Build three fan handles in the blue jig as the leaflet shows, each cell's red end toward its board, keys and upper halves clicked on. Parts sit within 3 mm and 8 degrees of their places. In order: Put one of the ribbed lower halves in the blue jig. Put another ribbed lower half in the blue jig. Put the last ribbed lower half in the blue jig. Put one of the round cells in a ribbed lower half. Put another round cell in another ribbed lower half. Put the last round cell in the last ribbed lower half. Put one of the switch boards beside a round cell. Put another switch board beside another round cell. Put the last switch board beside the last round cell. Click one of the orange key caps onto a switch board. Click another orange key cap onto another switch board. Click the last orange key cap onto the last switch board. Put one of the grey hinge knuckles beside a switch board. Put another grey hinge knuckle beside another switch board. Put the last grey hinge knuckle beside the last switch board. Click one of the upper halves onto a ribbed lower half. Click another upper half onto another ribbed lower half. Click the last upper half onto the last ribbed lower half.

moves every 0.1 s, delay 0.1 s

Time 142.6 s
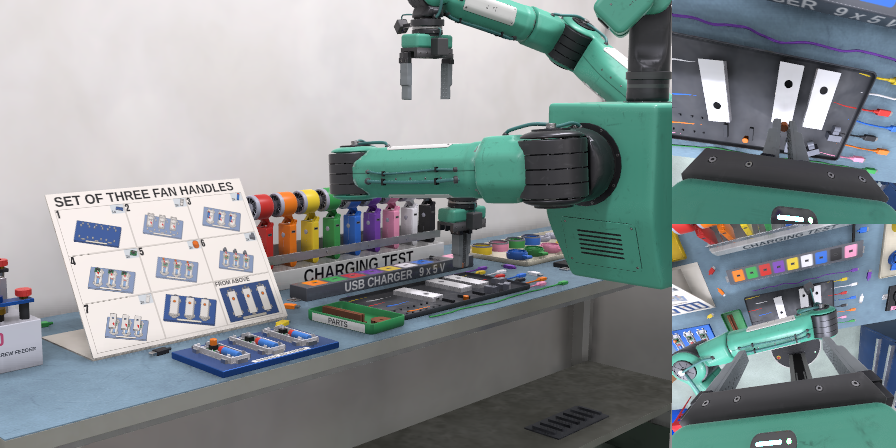C509 R543509740500600500574500567110e627478771 L560600750499600502573500568011e500541675

L463500459499500500500
L463499460
L463499460e477497452
L463500460e480496451
L463499460e482496448
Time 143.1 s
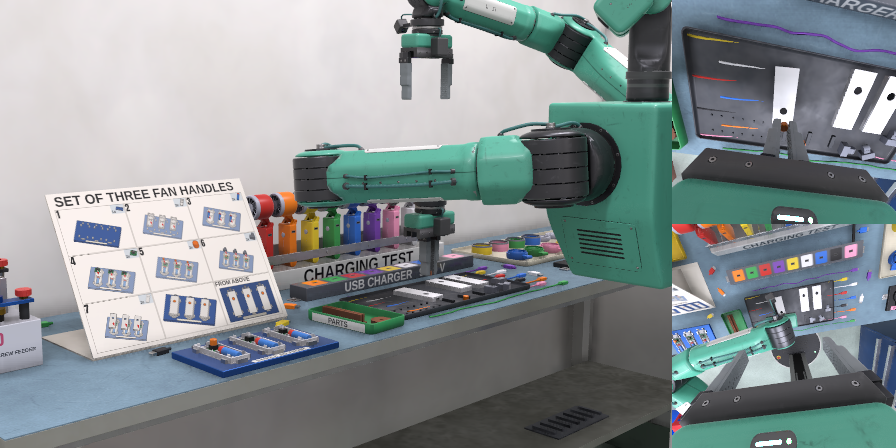C509 R543509740500600500574500567110e627478771 L538600726499600501574500568011e487541649

L463499460
L463499461
L464500461
L464499460
L464499460e498496446
